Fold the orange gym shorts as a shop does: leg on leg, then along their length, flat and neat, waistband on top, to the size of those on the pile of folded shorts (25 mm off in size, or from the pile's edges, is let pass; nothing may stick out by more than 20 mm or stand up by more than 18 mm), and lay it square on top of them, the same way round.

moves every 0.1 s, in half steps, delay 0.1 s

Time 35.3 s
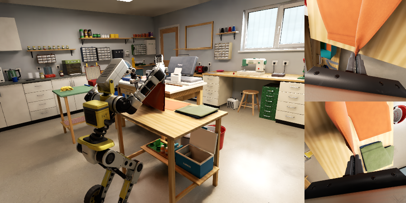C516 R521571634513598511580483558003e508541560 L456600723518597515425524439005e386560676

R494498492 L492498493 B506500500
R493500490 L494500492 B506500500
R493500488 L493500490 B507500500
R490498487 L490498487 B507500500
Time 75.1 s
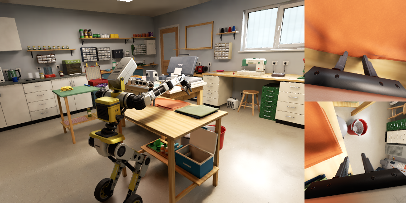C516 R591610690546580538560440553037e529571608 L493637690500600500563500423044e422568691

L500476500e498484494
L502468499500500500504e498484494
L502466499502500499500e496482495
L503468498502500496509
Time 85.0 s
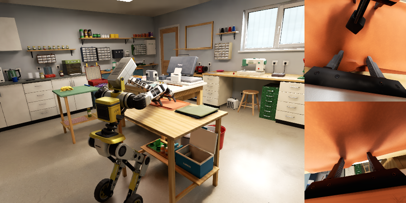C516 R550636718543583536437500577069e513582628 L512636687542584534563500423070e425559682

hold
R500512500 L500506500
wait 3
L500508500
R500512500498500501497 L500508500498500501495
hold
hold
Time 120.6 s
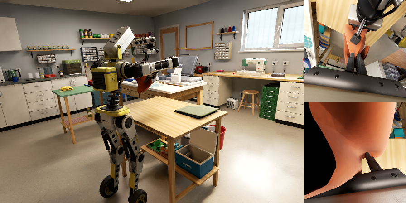C516 R481575685444573539557500582061e540525598 L483526687468592523442500418008e430489666

R502496496
R502494496500500500494
R506492498
R508492497500500500494
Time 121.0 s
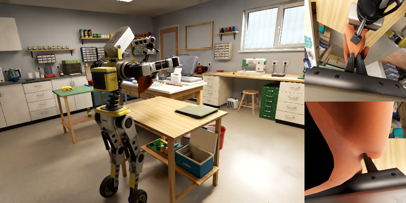C516 R482574685444573539557500582047e540524597 L483526687468592523442500418008e430489666

R508492497
R506492498500500500491
R506492498
R504494499500500500493
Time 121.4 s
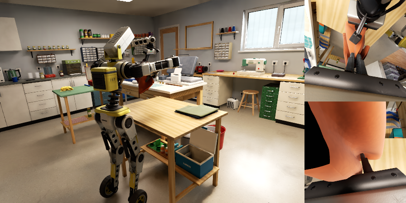C516 R484572684444573539557500582032e540524596 L483526687468592523442500418008e430489666

R504496499
R503498500500500500490
R501500502500500500490
R501500502500500500492
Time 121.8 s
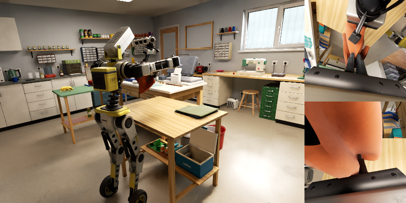C516 R485571684444573539557500582015e540524595 L483526687468592523442500418008e430489666

R501500502500500500492
R501500502
hold
hold
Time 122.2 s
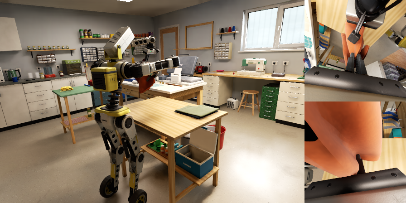C516 R485571685444573539557500582008e540524596 L483526687468592523442500418008e430489666

hold
hold
hold
hold
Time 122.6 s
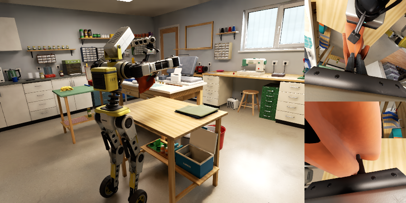C516 R485571685444573539557500582008e540524596 L483526687468592523442500418008e430489666

hold
hold
hold
hold
hold
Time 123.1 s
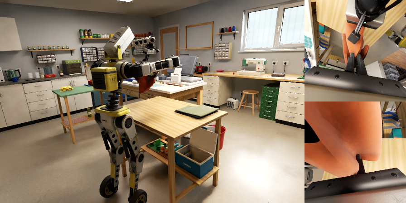C516 R485571685444573539557500582008e540524596 L483526687468592523442500418008e430489666

hold
hold
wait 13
R507504495498500497500 L500502500498500497500
R515506490495500493500 L500506497495500493500
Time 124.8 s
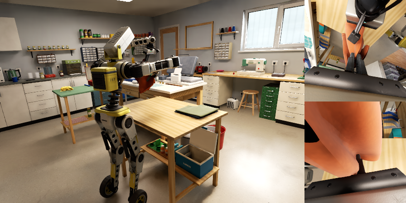C516 R485572684444574538557500582008e540524596 L484526687469592522442500418008e430489667

R518508487496502491500 L500508497495500493500
R518508487493500490500 L502508499495500493500
R520508486492500489500 L502510499494500492500
R522508487491500487500 L502510499493500490500
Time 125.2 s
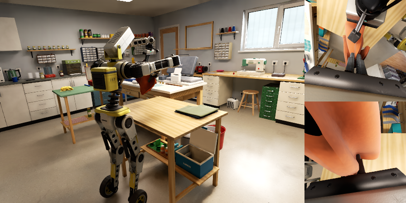C516 R490573681450580535558500582008e540521594 L484529687475595518442500418008e427488670

R523508484491500487500 L502512499491500491500
R523506484491500487500e496476498 L503512498490500490500
R524508483490500485500e496476498 L503512498492500489500
R526506481488500484500 L500514497492500489500
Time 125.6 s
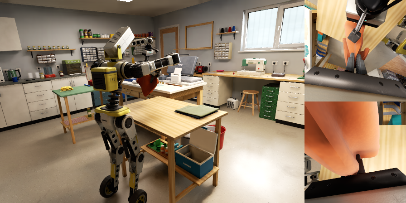C516 R495575678459587529558500582008e540517594 L484531686483598512442500418008e423488674

R528504480488500484500 L502514496491500487500
R529504482487500482500 L503514498491500487500
R528504480487500482500 L503514498491500487500
R528502480487500482500 L503516498491500487500
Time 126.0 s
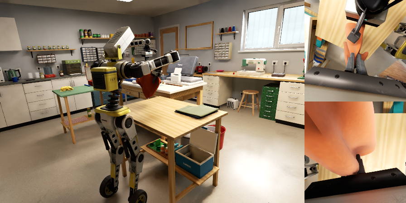C516 R501576673471593521558500582008e539513594 L485535686492600505442500418008e418489680

R528500480487500482500 L503516498491500487500e476502517
R528498480487500482500 L502516496491500487500
R528498480487500482500 L502514499490500485500
R527496483487500482500 L503516498490500485500
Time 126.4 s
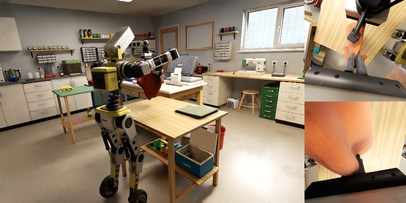C516 R507576669484598511558500582008e537510595 L486539685503600498443500418008e412491684

R527496483487500482500 L503516498491500487500
R526494481486500480500 L502516496491500487500
R524494483486500480500 L502516496490500485500
R524492485487500482500 L502516499490500485500
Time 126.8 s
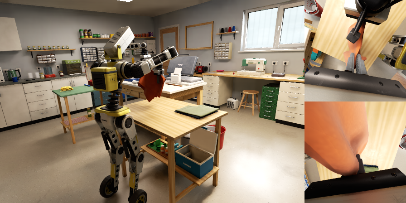C516 R513575665498600501558500582008e535506597 L486543684514599491443500418008e407494689

R521492485487500482500 L502516499491500487500
R521490485487500482500e484478512 L503514498491502487500
R520488486488500484500 L503514498491502487500
R518488487488500484500 L502514499491500487500
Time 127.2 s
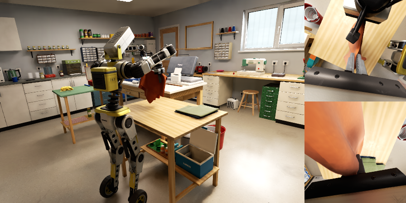C516 R518573662511599492558500582008e532502599 L487547684524596483442500418008e402498693

R516490488488500484500 L503514498491500487500
R516490488488500484500 L502514496491500487500e479512512
R515488490488500484500 L502512499492500489500
R513486491490500485500 L502512499492500489500
